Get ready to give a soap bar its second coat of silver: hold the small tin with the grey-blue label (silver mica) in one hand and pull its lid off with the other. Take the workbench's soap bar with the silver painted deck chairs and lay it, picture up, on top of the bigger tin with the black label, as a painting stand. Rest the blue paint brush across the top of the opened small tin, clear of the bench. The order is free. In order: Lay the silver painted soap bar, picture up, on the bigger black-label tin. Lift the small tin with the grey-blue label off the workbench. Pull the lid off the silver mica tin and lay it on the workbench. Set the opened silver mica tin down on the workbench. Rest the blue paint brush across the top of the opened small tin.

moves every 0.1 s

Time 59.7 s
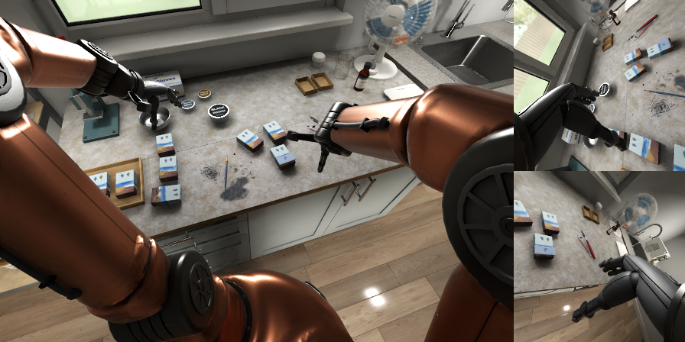C555 R544624346500600500546500589081t513490603i518589604m503590605r489590602e540531262 L440614372500600500454500411081t513510603i518411604m503411605r489410602e439529286

hold
R500502500 L500502500
R500507500e500507500 L500507500e500507500
R500514500e501515499 L500514500e500515499
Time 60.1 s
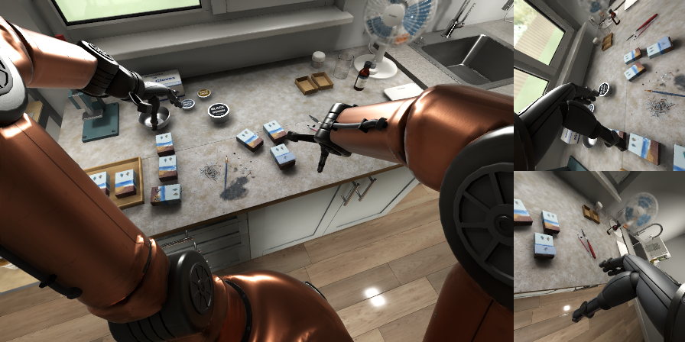C555 R544624346500600500546500589081t513490603i518589604m503590605r489590602e540530262 L440614372500600500454500411081t513510603i518411604m503411605r489410602e439528286

R500521499e500521500 L500520499e500521500
R500525499e497522502 L500524500e500522502
R500525500e497522502 L500525500e500521502
R500521500e499521501 L500522500e500521501
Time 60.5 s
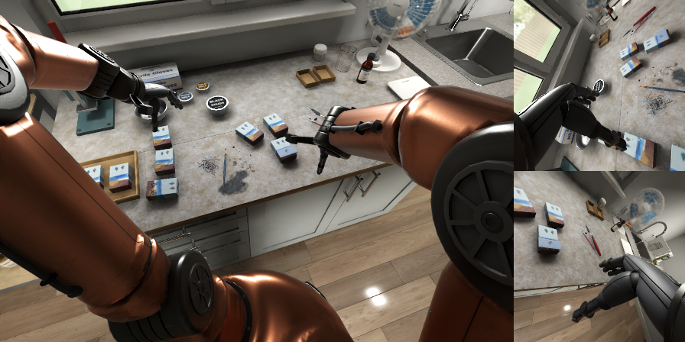C555 R544626346500600499546500589081t513490603i518589604m503590605r489590602e539530263 L440615372500600500454500411081t513510603i518411604m503411605r489410602e439529287

R500519500e501520499 L500519500e500520499
R500519499e501520499 L500519499e500521499
R500521500e500521500 L500521499e500521500
R500520500e500521500 L500520500e500521500
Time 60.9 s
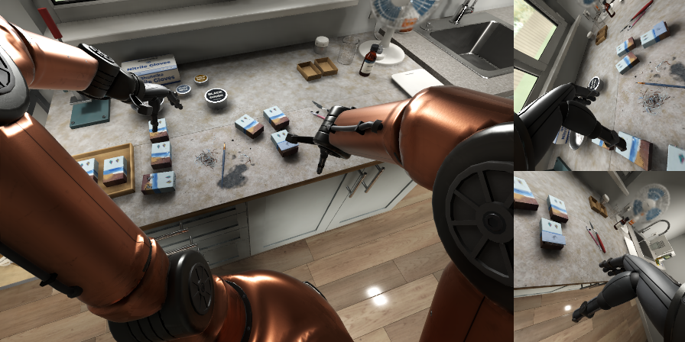C555 R544626346500600500546500589081t513490603i518589604m503590605r489590602e539530263 L440615372500600500454500411081t513510603i518411604m503411605r489410602e439528287

R500521500e500521500 L500521500e500521500
R500520500e500521500 L500520500e500521500
R500520500e500521500 L500520499e500521500
R501517500e502520498 L501517500e500520498
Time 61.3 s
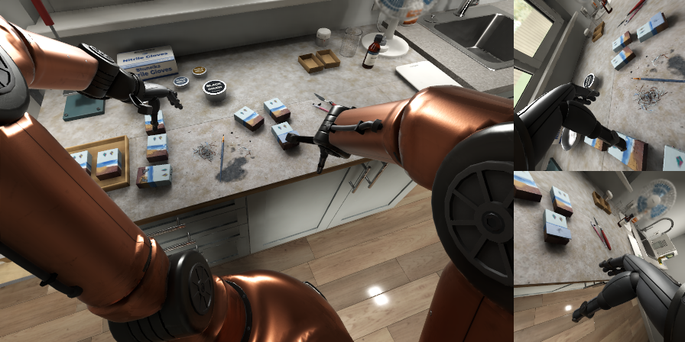C555 R544625346500600500546500589081t513490603i518589604m503590605r489590602e539530263 L440615372500600499454500411081t513510603i518411604m503411605r489410602e439528287

R501510500e504515496 L501510500e500516497
R500503499e503507497
hold
hold
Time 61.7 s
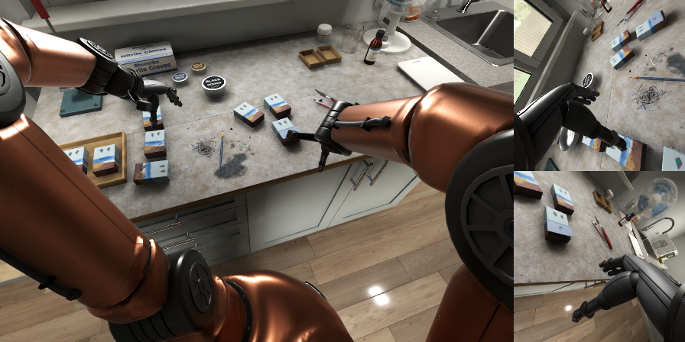C555 R544623346500600500546500589081t513490603i518589604m503590605r489590602e540531261 L440613372500600500454500411081t513510603i518411604m503411605r489410602e439529286

L499502500
R500501500
hold
Lr500503501
Li501500500m501500500r500520500
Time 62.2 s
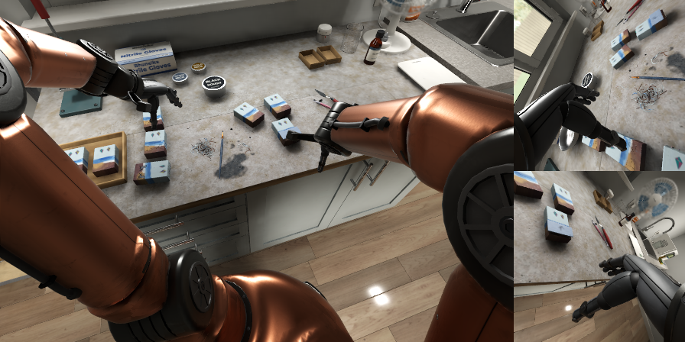C555 R544624346500600500546500589081t513490603i518589604m503590605r489590602e540531262 L440614372500600500454500411081t513510603i518411604m503411605r489410602e439529286

Li502500500r501549484
Lm502500500r502551462
Lr502533458
hold
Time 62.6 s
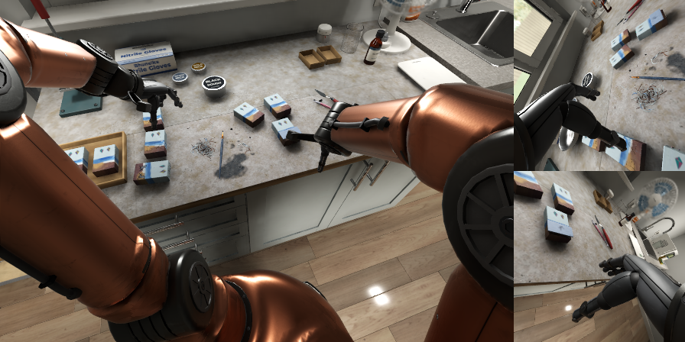C555 R544624346500600500546500589081t513490603i518589604m503590605r489590602e540531262 L440614372500600500454500411081t513510603i520411604m505411605r491465570e439529286

hold
Lr500501495
Lr500500496
Rr500497501
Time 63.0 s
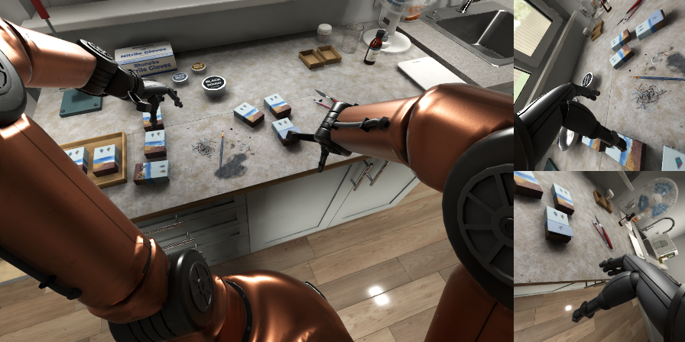C555 R544624346500600500546500589081t513490603i518589604m503590605r489590602e540531262 L440614372500600500454500411081t513511603i520411604m505411605r491467557e439529286

Ri501500500m501500500r500480499 Lr500499498
Ri502500500r501451484
Rm502500500r502449462
Rr502467457
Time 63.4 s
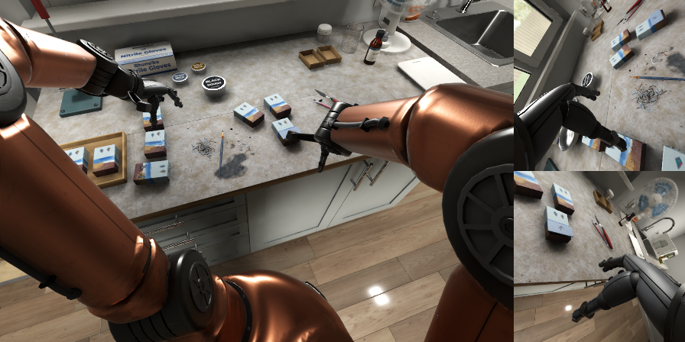C555 R544624346500600500546500589081t513490603i519589604m504590605r490543587e540531262 L440614372500600500454500411081t513511603i520411604m505411605r491466556e439529286

hold
Rr501499487
Rr500500495
L499501497500498499500t500498500i500503501m500501500
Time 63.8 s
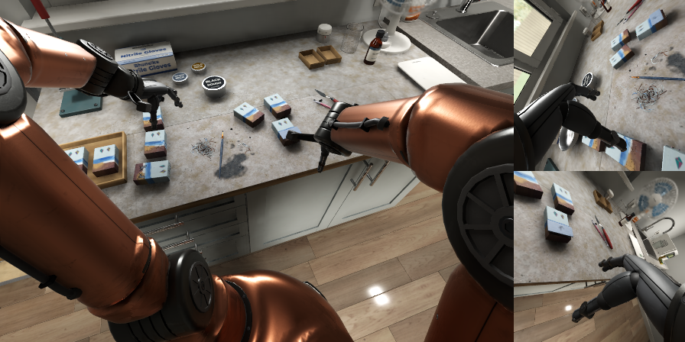C555 R544624346500600500546500589081t513489603i520589604m505590605r492533557e540531262 L440614372500600500454500411081t513511603i520411604m505411605r491466556e439529286

L495504491499494497500t500482504i500511503m500509501r500500499
L490508483497488494500t500496501i500504501m500503500r500501500
L485514474497482491500m500502500r500501500
L482518469497479489500t500506499i500497499
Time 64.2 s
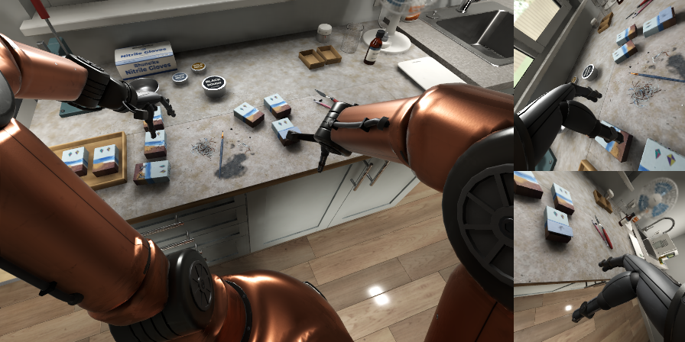C555 R544624346500600500546500589081t513489603i520589604m505590605r491533556e540531262 L436617365509600497470500405075t513503605i520417606m505415606r491467555e438528282

L481520467497478488500
L481521467498477487500i500499500r500499500
L482524467500478488500
L484525471501481490500
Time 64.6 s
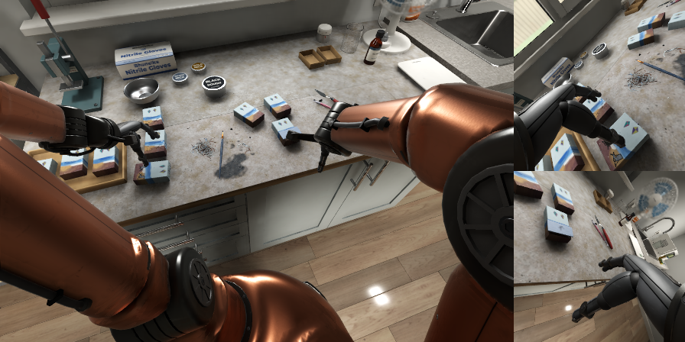C555 R544624346500600500546500589081t513489603i520589604m505590605r491533556e540531262 L428627351527596501503500400080t513507604i520415605m505415606r491466555e438528278

L489524481500487493500
L494520491500493497500
L498511497
L500504499
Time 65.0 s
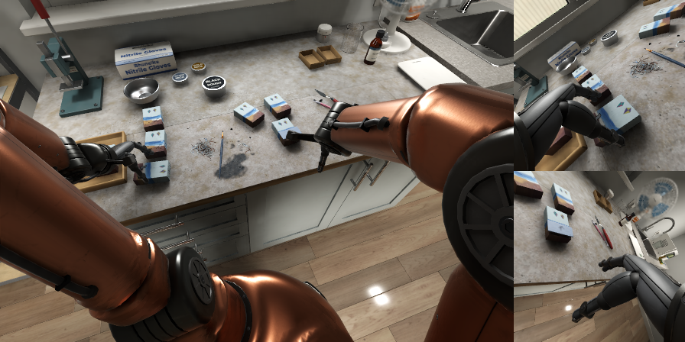C555 R544624346500600500546500589081t513489603i520589604m505590605r491533556e540531261 L426635345533594505516500401080t513507604i520415606m505415606r491466555e436529281

L500500500500500500500
hold
L500502501t500498501i500501500
L500508501t500490502i500503501m500504500r500500499
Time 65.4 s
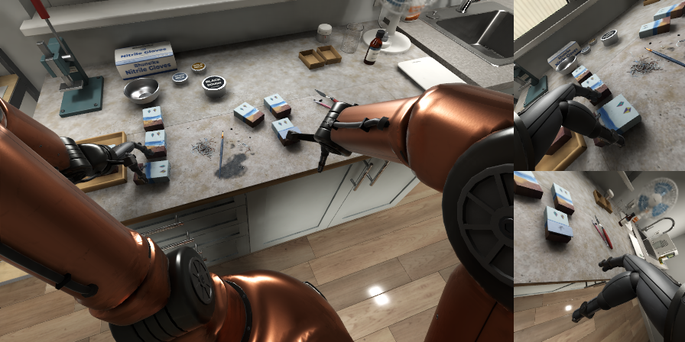C555 R544624346500600500546500589081t513489603i520589604m505590605r491533556e540531262 L426635346533594505516500401079t513507604i520415606m505415606r491466555e435530282

L500514501t500493500i500505500m500506500r500501500
L500516501500501500500t500491500i500510500m500511500
L500514502i500508499m500511500r500500501
L500508501t500494499i500508499m500512500
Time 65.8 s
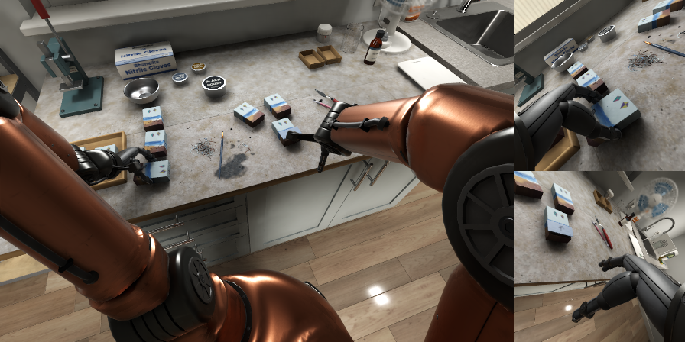C555 R544624346500600500546500589081t513489603i520589604m505590605r491533556e540531262 L425641346533594505515500401059t513496605i520425606m505425606r491467555e434532289

Lt500492499i500509499m500512499
Lt500505500i500511500m500503500
Lt500499500i500501500
Lt501484500i500503500m500505499r500500498
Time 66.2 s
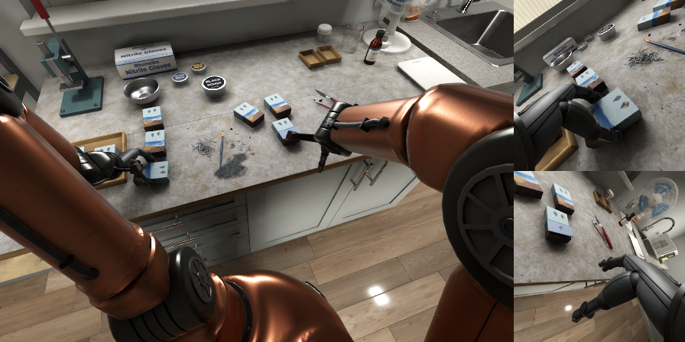C555 R544624346500600500546500589081t513489603i520589604m505590605r491533556e540531262 L425642346533594505515500401056t513499605i520432606m505431606r491466556e433533289

Lt502470496i499506499m500511497
Lt502468495i499511499m499513496r500500497
Lt501471495i499512499m499515496
L500496500t501471495i499515498m499517496r500500498
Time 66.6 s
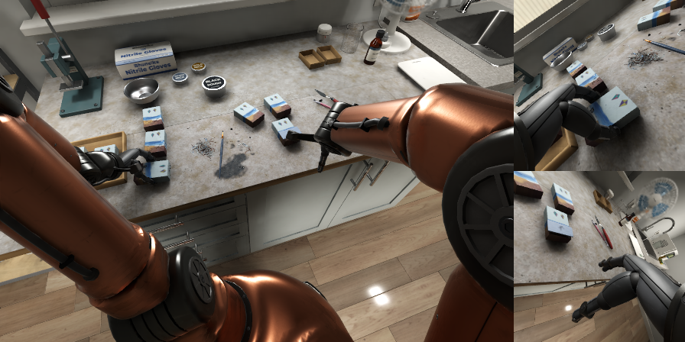C555 R544624346500600500546500589081t513489603i520589604m505590605r491533556e540531262 L426642346533594505515500401052t513493605i520429605m505430605r491466553e433533289

L500485500m500517496r500500498
L501473503r500500498
L505463512
L509463524r500500498
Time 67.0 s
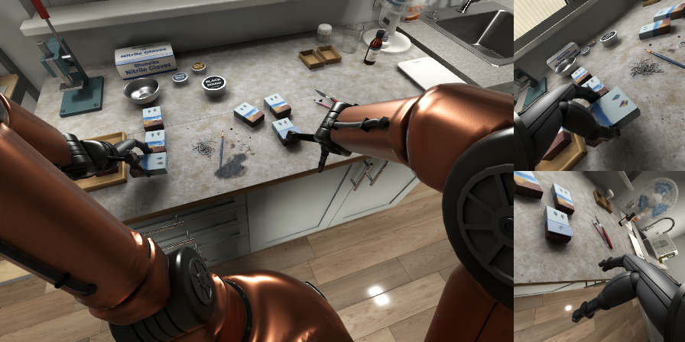C555 R544624346500600500546500589081t513489603i520589604m505590605r491533556e540531262 L426632349533594505515500401051t513494605i519430605m505430605r491466551e436529281

L513473537500499499500
L515486546
L517493550500498500500r500499498
L518495549
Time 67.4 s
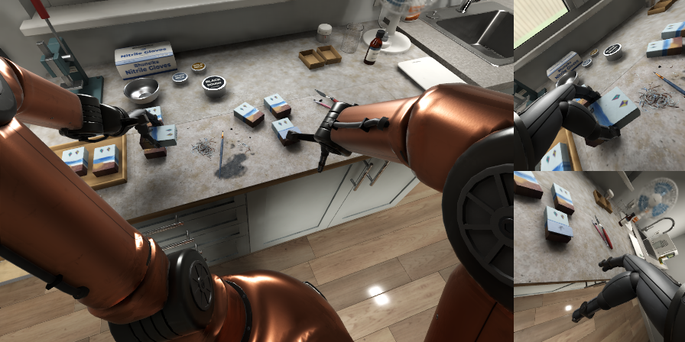C555 R544624346500600500546500589081t513489603i520589604m505590605r491533556e540531261 L433625367533594505516500401051t513494605i520430605m505430605r491466549e437530286

L518496549
L518496549500499499500
L517497550500498499500r500499499
L517497550501498500500
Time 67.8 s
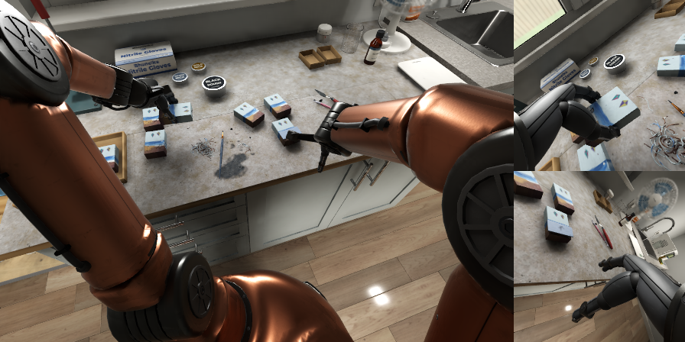C555 R544624346500600500546500589081t513489603i520589604m505590605r491533556e540531262 L440624388534594505518499402051t513494605i520430605m505430605r491465548e440535300

L518498549501498500500
L518498549
L518499550500499500500
L517500550500498500500
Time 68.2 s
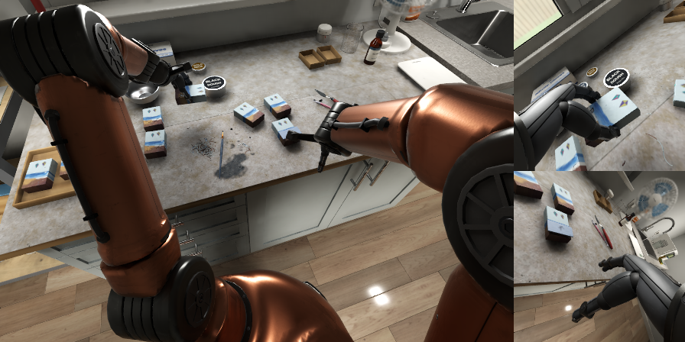C555 R544624346500600500546500589081t513489603i520589604m505590605r491533556e540531262 L448623410534594506519499402051t513494605i520430605m505430605r491464547e448544316

L517500550
L517500550501499500500
L517500550501498500500
L516501545
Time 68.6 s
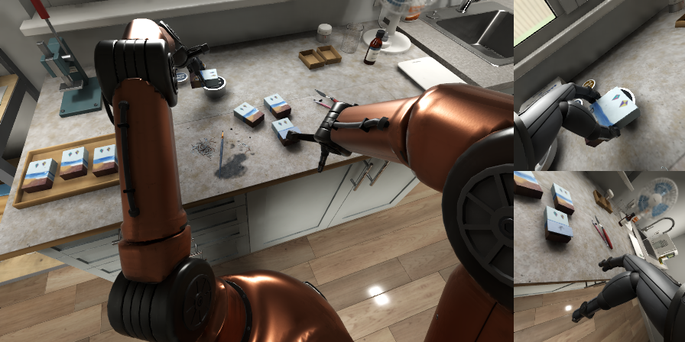C555 R544624346500600500546500589081t513489603i520589604m505590605r491533556e540531262 L456624432533594506522499402051t513494605i520430605m505430605r491464547e457560331

L512505533
L506508520
L502504509
hold
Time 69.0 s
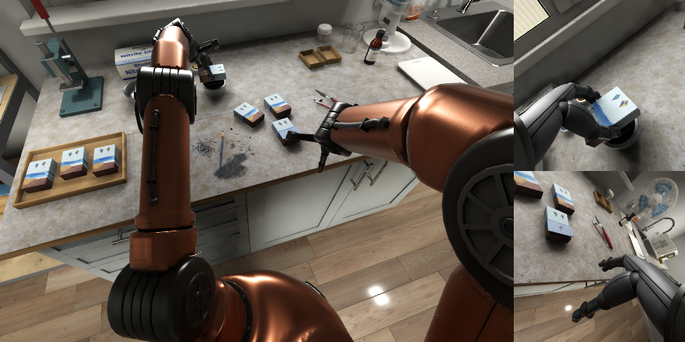C555 R544624346500600500546500589081t513489603i520589604m505590605r491533556e540531261 L459627441533594507522499402051t513494605i520430605m505430605r491464547e460574338

hold
hold
hold
hold
L500498499
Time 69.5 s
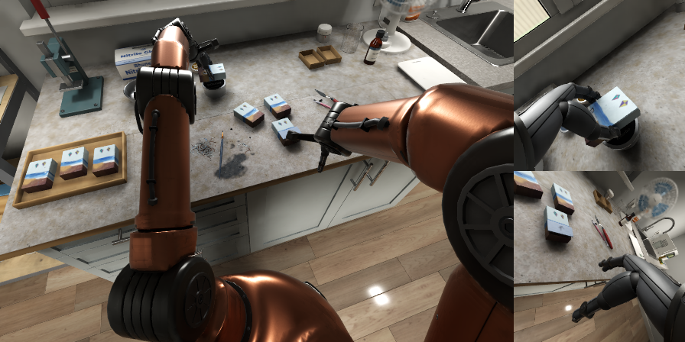C555 R544624346500600500546500589081t513489603i520589604m505590605r491533556e540531262 L459627442533594507522500402051t513494605i520430605m505430605r491464547e460573338

hold
hold
L500505500
L501512500
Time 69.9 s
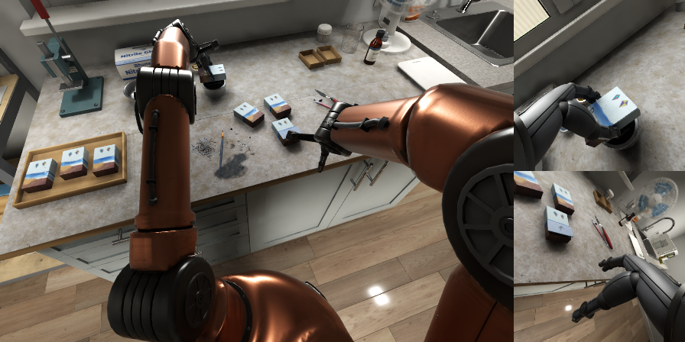C555 R544624346500600500546500589081t513489603i520589604m505590605r491533556e540531262 L459629442533594507522500403051t513494605i520430605m505430605r491464547e460573338

L501515499
L501514499t500478497i500511499m500512497
L500509499t500492500i500504500m500504500
Lt500501500i500499500m500499500
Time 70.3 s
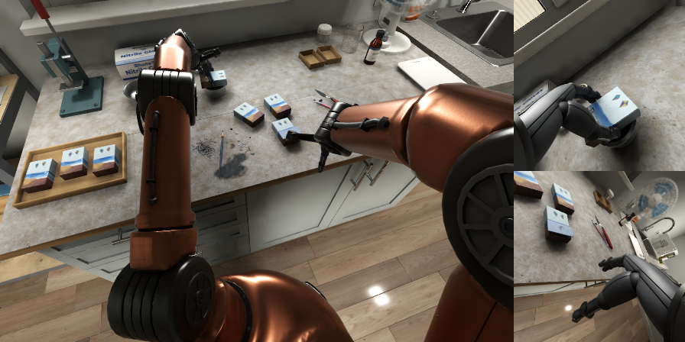C555 R544624346500600500546500589081t513489603i520589604m505590605r491533556e540531262 L460633442533594508522500403054t513495605i520429605m506429606r491464547e459575339

Lt500503500i499496500m500497500
Lt500504500i500495500m500495500
Lt500511500i500487500m500486500r500501504
Lt500508500i500490500m500488500r500502505
Lm500493500r500502506
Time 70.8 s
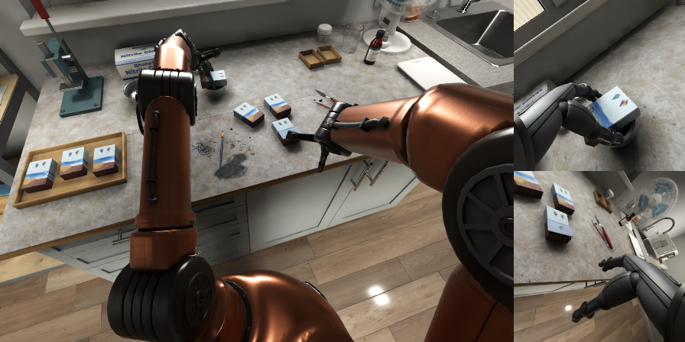C555 R544624346500600500546500589081t513489603i520589604m505590605r491533556e540531262 L460634441533594507522500403075t513505605i520418606m506417606r491465550e459575339

Li500499500r500501505
Lt500499500
hold
Lr500500501
hold
